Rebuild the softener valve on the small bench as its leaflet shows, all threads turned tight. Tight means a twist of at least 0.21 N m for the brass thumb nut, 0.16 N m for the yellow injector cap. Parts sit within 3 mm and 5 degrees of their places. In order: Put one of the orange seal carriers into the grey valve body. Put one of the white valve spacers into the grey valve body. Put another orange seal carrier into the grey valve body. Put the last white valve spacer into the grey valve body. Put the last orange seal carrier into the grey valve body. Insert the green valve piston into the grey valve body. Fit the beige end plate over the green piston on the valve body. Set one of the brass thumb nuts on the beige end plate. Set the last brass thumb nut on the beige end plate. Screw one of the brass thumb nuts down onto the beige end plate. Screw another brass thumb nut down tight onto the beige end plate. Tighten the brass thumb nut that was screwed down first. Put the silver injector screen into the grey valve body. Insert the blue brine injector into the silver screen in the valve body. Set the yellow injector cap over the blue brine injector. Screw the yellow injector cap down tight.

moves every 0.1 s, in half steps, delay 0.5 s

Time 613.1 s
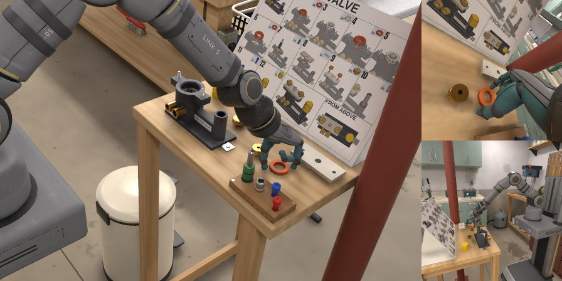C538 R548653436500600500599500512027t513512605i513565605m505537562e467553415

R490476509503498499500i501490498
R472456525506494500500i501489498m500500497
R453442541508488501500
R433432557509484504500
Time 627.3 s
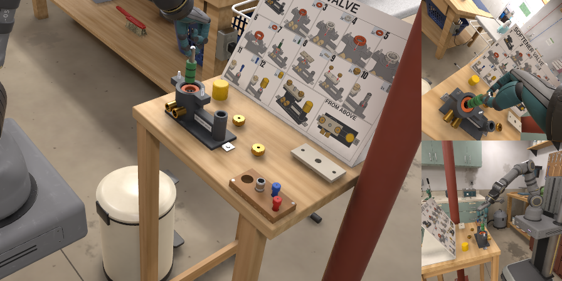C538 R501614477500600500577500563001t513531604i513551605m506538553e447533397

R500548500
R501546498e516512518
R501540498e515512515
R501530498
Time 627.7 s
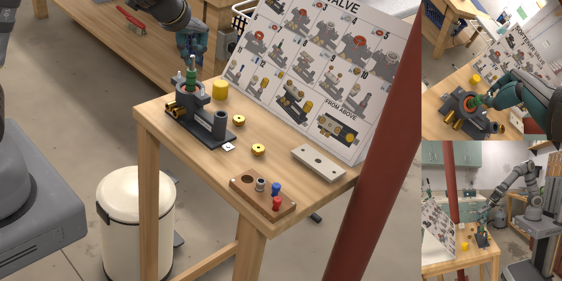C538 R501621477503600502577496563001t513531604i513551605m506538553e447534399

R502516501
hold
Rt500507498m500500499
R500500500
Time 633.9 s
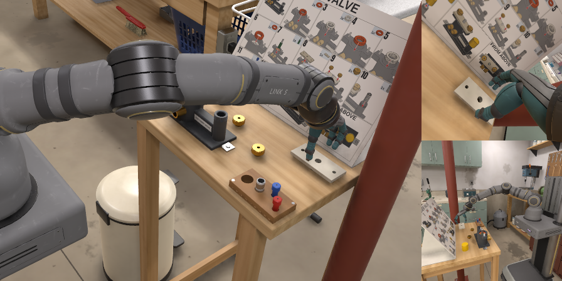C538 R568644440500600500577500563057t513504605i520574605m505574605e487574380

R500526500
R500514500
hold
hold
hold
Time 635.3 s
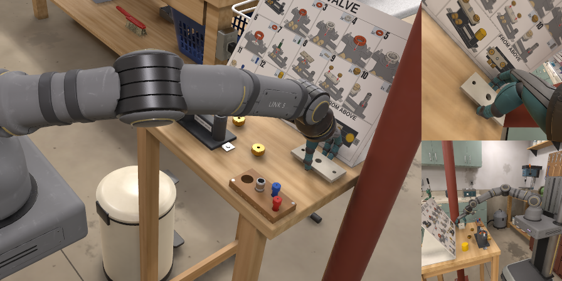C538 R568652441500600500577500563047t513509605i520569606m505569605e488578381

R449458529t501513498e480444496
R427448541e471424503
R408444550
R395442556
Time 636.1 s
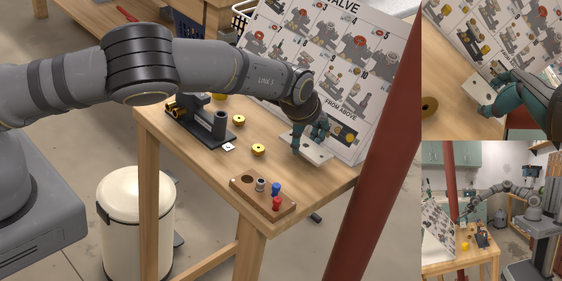C538 R557643447501600500577499563044t513511604i520567605m506567605e484565382

R388450562
R387452563e432450528
R385454563
R388462562
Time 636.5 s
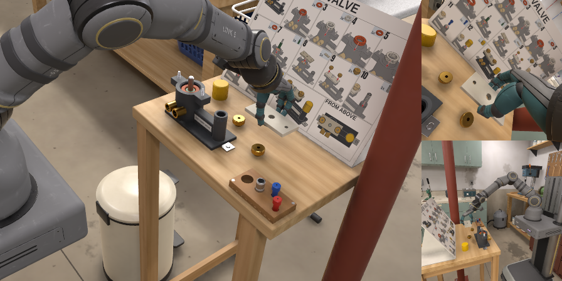C538 R538634457501600500577499563044t513511604i520567605m506567605e473549388

R396470557
R414484546
R439500533
R466508518
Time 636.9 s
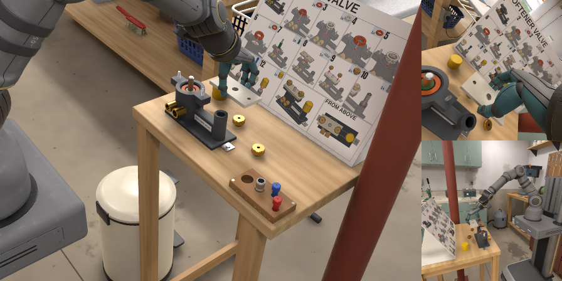C538 R519626468501600500577499563044t513511604i520567605m506567605e461540394

R485508509501500503500
hold
hold
hold
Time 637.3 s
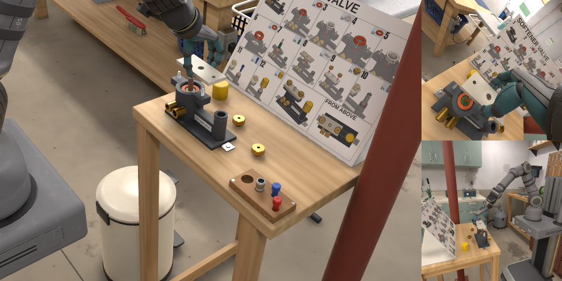C538 R503622476501600500577500563044t513511604i520567605m506567605e452536398

hold
hold
hold
R503500499
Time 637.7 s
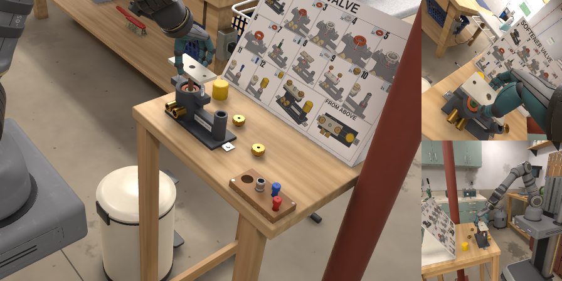C538 R501623478500600500578500563044t513511604i520567605m506567605e452536399

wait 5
R498502499
R498506499
R496510498498500499500
R499512497
R499512497
R500512500
R500514500501500498500
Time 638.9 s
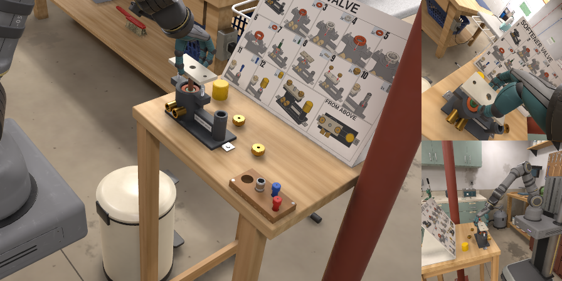C538 R501624478500600500577500563044t513511604i520567605m506567605e452536399

R500514500
R500514500
R501514498
R501514498
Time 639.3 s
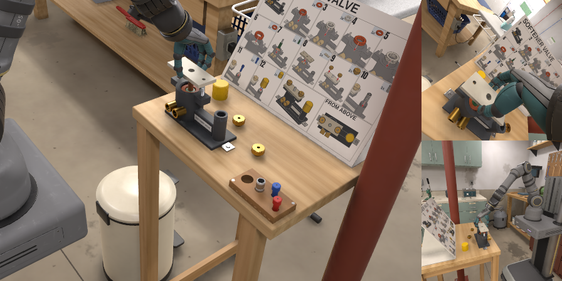C538 R501626477500600499577500563044t513511604i520567605m506567605e452536400

R501514498
R502514501
R502514501
R502514501
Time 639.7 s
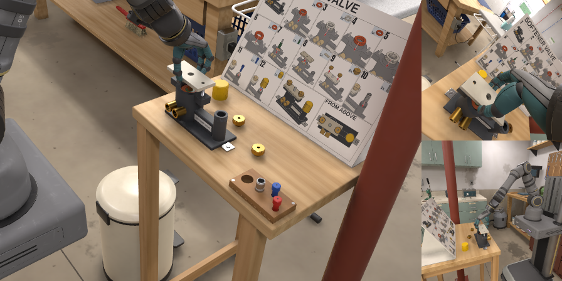C538 R501628477501600500578500563044t513511604i520567605m506567605e453537401

R501512498
R501510498
hold
hold
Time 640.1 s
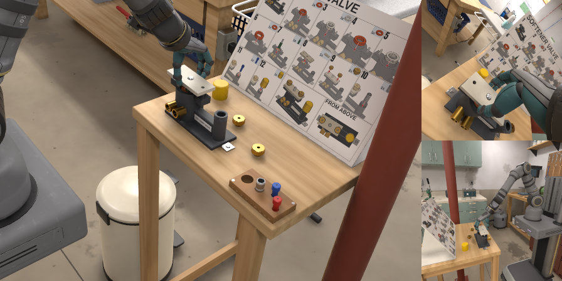C538 R501631477501600500577500563044t513511604i520567605m506567605e454538402

hold
Rt501510499i500495500m499495499
Rt500503500i500498500m500498500
Rt500499500i500501500m500501500
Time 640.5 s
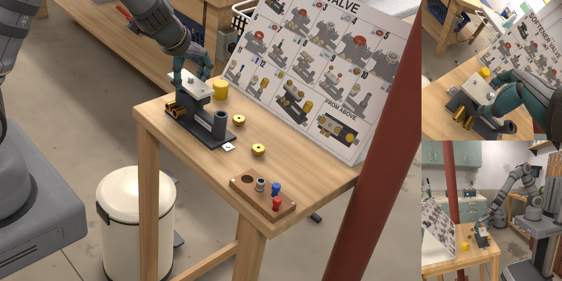C538 R501633477501600500577500563044t513511604i520567605m506567605e454538403

Rt500499500i500501500
Rt500499500i500502500m500502500
Rt500498500i500503500m500503500
Rt500495500i500505500m500506500
Rt500496500m500506500
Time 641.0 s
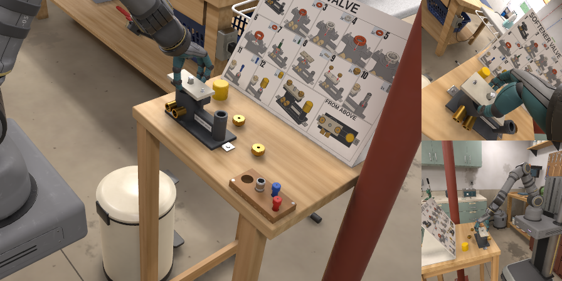C538 R501633477501600500577500563045t513510604i520568605m505568605e454538403

Rm500506500
Rm500502500
Rm500499500
hold
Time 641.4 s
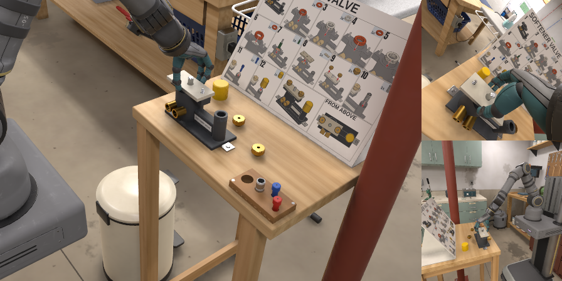C538 R501633477501600500577499563049t513508604i520570605m505570605e454538403

hold
R504490500
R512478496
R535466493
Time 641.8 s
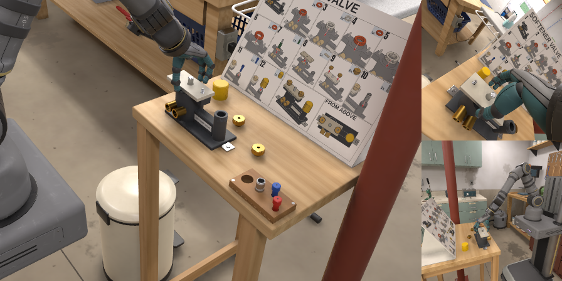C538 R501633477501600500577500563057t513505604i520574605m505574605e454538403

R561464489
R591472484
R609488478e565534473
R611518479e575548481
R602550479e574556494
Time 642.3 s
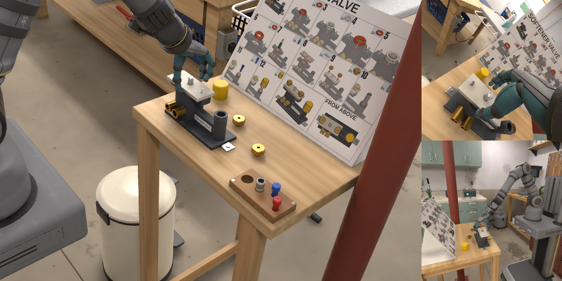C538 R502630477501600500578500563057t513505604i520574605m505574605e454538402

R575574486500500500500e558552511
R548582490e540544523
R521570496e524532525
R510552498500500500500e512522522
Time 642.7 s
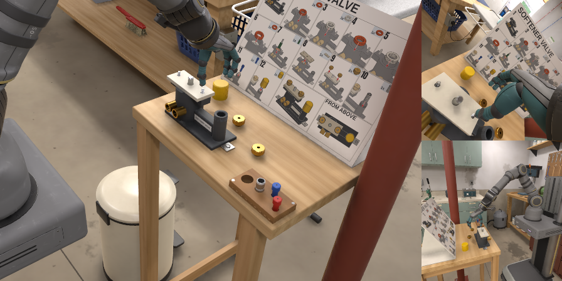C538 R516627475501600500577500563057t513505604i520574605m505574605e460540399

R503530499
hold
hold
hold
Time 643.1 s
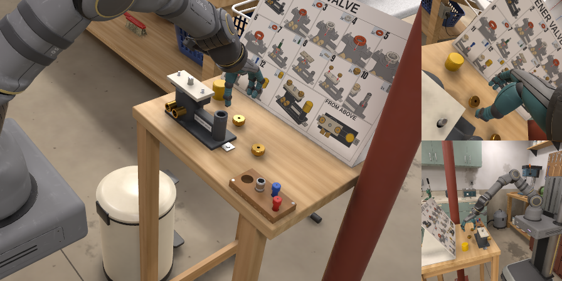C538 R529640472500600499577500563057t513505604i520574605m505574605e472551400

hold
hold
hold
hold
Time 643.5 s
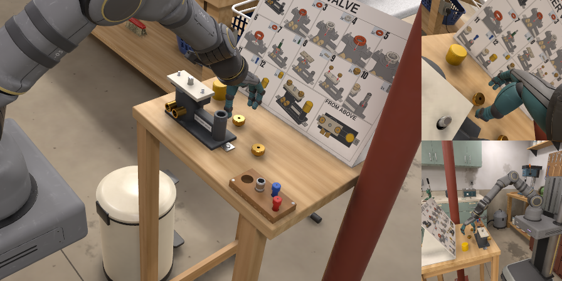C538 R529644472500600499577500563057t513505604i520574605m505574605e473552402

hold
R499514502t500505500i500495500m500495500
R498530504502500501500
R497542503t500505500i500495500m500495500
R499540502t500505500i500495500m500495500
R500526500t500504500i500496500m500495500
Rt500504500i500498500m500498500
Rt501515498i499492499m500493499
Rt500501500i500499500m500499500
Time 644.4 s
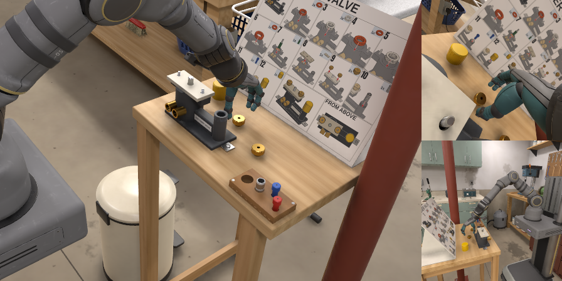C538 R529646472500600500577500563050t513508604i520570605m505570605e473553403

hold
hold
Rt500502500i500497500m500498500
Rt500509500i500491500m500491500
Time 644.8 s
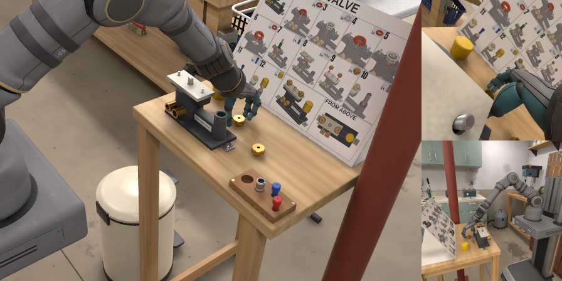C538 R529652473500600500577500563040t513513604i520565605m505565605e473554406

Rt500511500i500488500m500488500
Rt500502500i500499500m500499500
Rt500505499i500498499m500500499
Rt501510497i499497498m500498498
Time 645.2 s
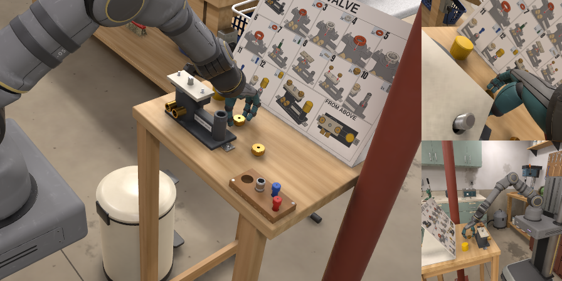C538 R529652473500600500577500563037t513515604i520564605m505564605e473554406

R500498500
R500488500500496500500t501510498i499494499m500495499
R498472499500492500500
R494448500500482500500t500509498
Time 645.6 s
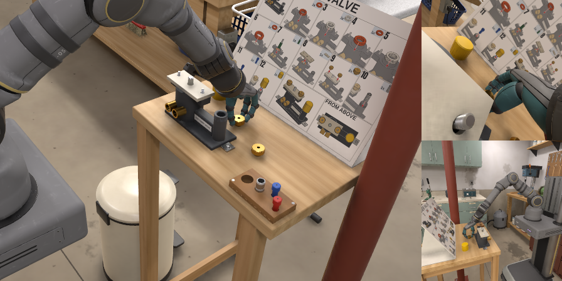C538 R529652473500600500577500563024t513520605i520556606m505556606e473554406

R485426505500470500500
R469408511500462500500
R452400517500458500500
R429404525500456500500
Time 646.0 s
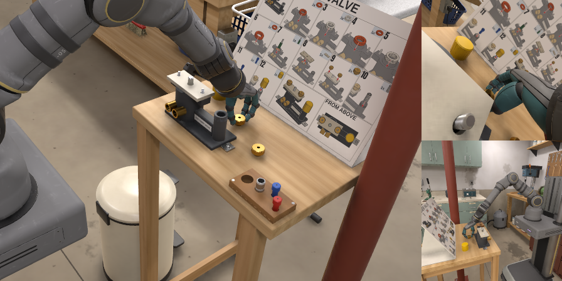C538 R529651473500600500577500564022t513523604i520557605m505557605e473554406

R413414531500454500500e495488450
R400432537500454500500
R392450540499454502500
R395472539499454502500
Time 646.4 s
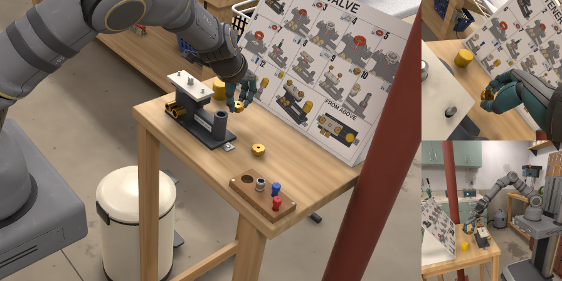C538 R527641473500600500567500574022t513523604i520557605m505557605e475552396

R406490534499456502500
R431506525502458501500
R456514516502462501500
R480514507502474501500
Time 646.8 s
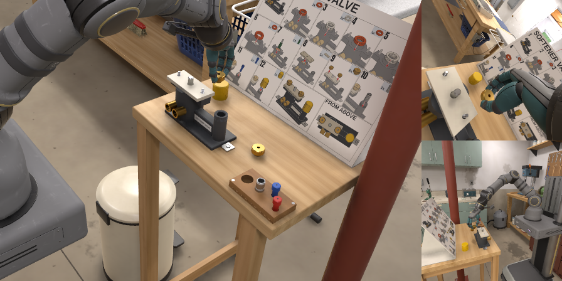C538 R513626478501600500546500589022t513523604i520557605m505557605e473550387

R492508503
hold
hold
hold
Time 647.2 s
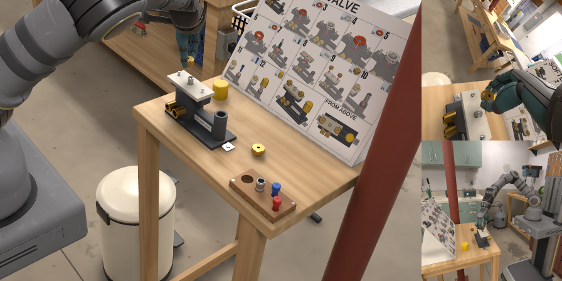C538 R496623484501600500518500598022t513523604i520557605m505557605e476552386

hold
hold
hold
R501510498
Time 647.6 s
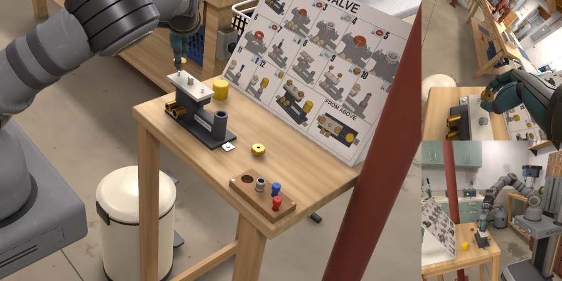C538 R494624485500600501510499599022t513523604i520557605m505557605e477554386

R501520498
R501526498
R501522498497504501500
R500514500497528501500
R500508500498556499500
R501504498500578500500e394406573
R501502498500588500500t502509498
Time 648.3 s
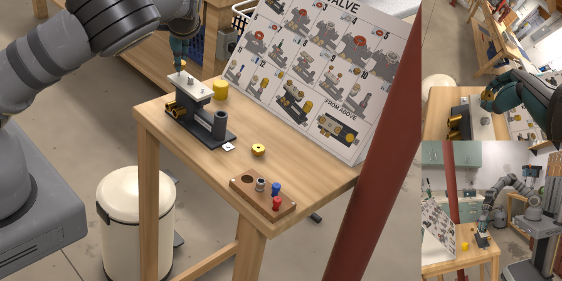C538 R494626485500600501510499599022t513523604i520557605m505557605e477555386

R501500498500590500500e392444578
R503496499501586498500
R503496499503562499500
hold
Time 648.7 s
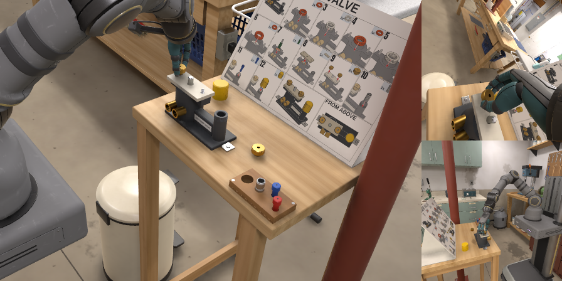C538 R494629485500600499534501594022t512523604i520556605m505557605e469546393

R503498499501512498500
hold
hold
hold
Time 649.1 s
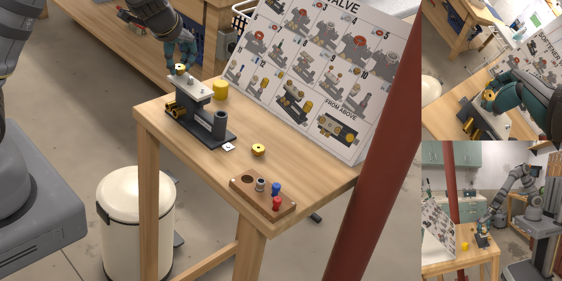C538 R494629485499600499571501570022t512523604i520557605m505557605e455539403

Rt501507498i499496499m500497499
Rt500502500i500499500m500499500
Rt500499500i500501500m500501500
Rt500499500i500501500
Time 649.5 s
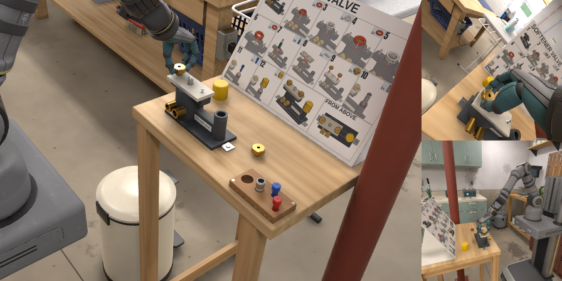C538 R494629485500600500577500563022t513523604i520557605m505557605e452538405

Rt500498500i500502500m500502500
R501500498t500498500i500503500m500503500
Rt500495500i500506500m500506500
Rt500494500
hold
hold
Rm500501500
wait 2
